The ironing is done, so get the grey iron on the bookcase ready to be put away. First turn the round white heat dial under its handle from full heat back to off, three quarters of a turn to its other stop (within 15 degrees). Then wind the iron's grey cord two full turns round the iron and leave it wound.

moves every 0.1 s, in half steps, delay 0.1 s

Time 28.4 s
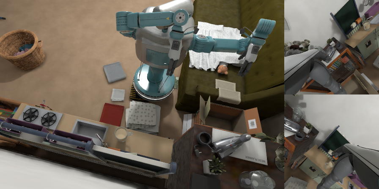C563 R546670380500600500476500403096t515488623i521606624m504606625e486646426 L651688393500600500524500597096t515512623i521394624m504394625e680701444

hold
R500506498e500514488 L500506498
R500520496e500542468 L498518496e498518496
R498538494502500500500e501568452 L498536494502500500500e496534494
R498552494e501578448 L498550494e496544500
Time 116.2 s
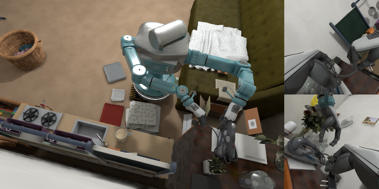C563 R598731320538571440531430436001t517536626i522553627m505552624e506716394 L616716316479593470550536578048t516485625i521421625m504422625e669712405

L478516514488566490500
L486506510492540494500
L494502504498516498500
hold
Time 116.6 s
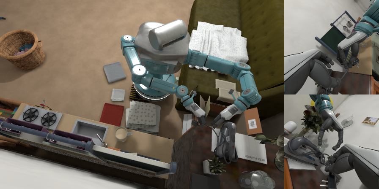C563 R598731320538571440531430436001t517536626i522553626m505552624e506716394 L612718318474592472577537551048t516485625i521421625m504422625e668712402

hold
hold
hold
hold
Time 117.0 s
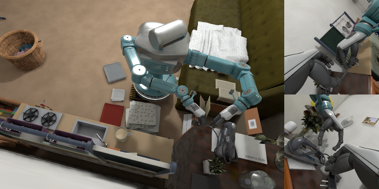C563 R598731320538571440531430436001t517536626i522553626m505552624e506716394 L612719318474593473578537551048t516485625i521421625m504422625e667712402

L500502502
hold
L500500500
hold
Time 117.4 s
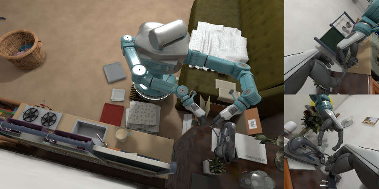C563 R598731320538571440531430436001t517536626i522553626m505552624e506716394 L612719318474593473578537551048t516485625i521421625m504422625e668712402

Lt500499500m500501500
L496510500500486500500t500495500i500506500m500505500
L490528502502466500500i500510500m500505500
L484540502502456502500t499495500i500505500m500505500
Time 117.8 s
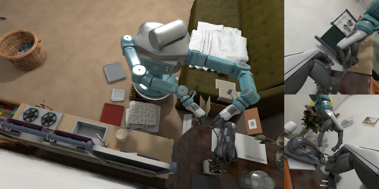C563 R598731320538571440531430436001t517536626i522553626m505552624e506716394 L612721318476593472574536557042t516482625i521425625m504425625e668713403

L482542502500454502500t499496500i500505500m500505500
L484542498500466502500t500496500m500505500
L488538492500484502500t500500499i500501500m500501500
L494530490t501493499i500504499m500502499
